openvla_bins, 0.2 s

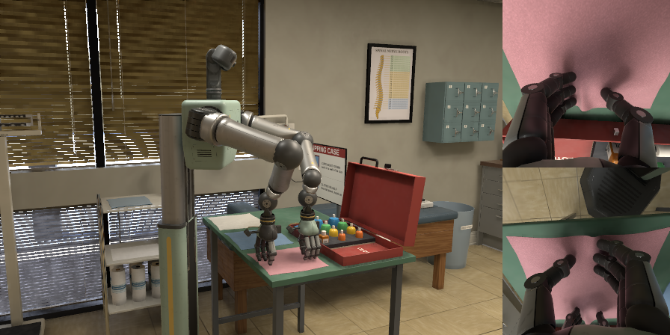R 64 362 1648, 0 99 16, -39 -15 91, 26, tips 0 -26 145, 23 24 147, 0 18 147, -23 18 147. L 230 353 1706, 1 99 15, -37 -14 92, 38, tips 0 32 144, 23 -24 146, 0 -24 147, -23 -22 147. Base. Camera 631, 0 -99 -15

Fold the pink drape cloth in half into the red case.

128 128 128 128 128 128 34 128 130 128 128 127 128 128 126 128 128 126 128 128 128 128 128 128 128 47 128 128 128 128 130 129 128 129 128 128 130 128 128 128 128
